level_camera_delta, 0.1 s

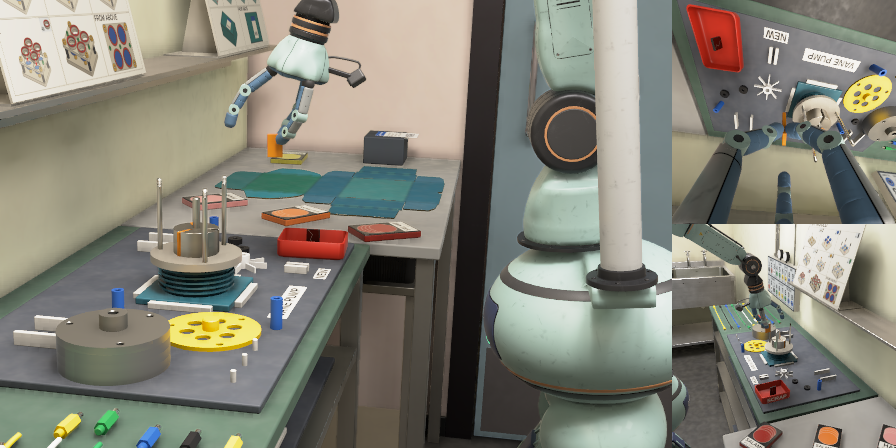R -80 222 1444, -26 97 1, -45 -11 -89, 47, tips 0 -9 147, 8 5 147, -66 38 147. Base. Camera 465, 1 24 97, 100 -3 0

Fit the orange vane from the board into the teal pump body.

R470496462499503501485t500505498i493492495m500500500 B500500500
